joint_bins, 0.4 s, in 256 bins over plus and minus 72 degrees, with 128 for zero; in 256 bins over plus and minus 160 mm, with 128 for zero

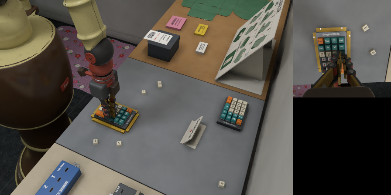R joints 13 11 49 106 0 15 -3, 420 -91 49, -1 0 -100, -17 -98 0, 3. Torso joints 290. Base. Camera 708 -622 779, -18 65 -74, 96 27 0

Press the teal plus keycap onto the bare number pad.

128 130 129 127 128 127 127 15 128 128 128 128
